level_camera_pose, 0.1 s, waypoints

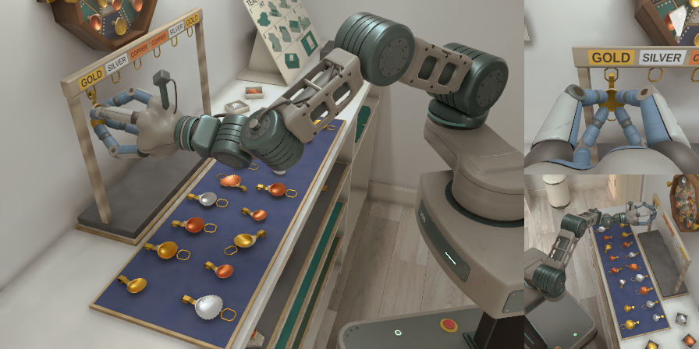R -292 388 749, -93 1 37, 27 71 66, 24, tips 0 -22 157, 22 0 157, 0 20 157, -21 0 157. Base. Camera 631, -1 57 82, 100 2 0
R427597437407501537527571566024t500500500i500500500m500500500r500500500 B500500500

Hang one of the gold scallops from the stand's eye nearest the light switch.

R427598437407501537527571566009t500506497i489500495m500489495r511500495
